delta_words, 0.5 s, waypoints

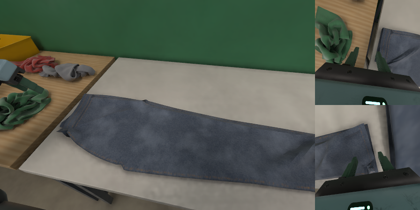R 648 348 139, -13 98 16, 97 16 -18, 60. L -418 261 338, 7 91 41, 98 1 -18, 50. Base. Head 10 45. Camera 1223, 0 71 71, 100 0 0

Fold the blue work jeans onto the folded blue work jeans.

R left 1 down 15 near 1 tipaway 0 close 2 L right 0 B500499500 E500500
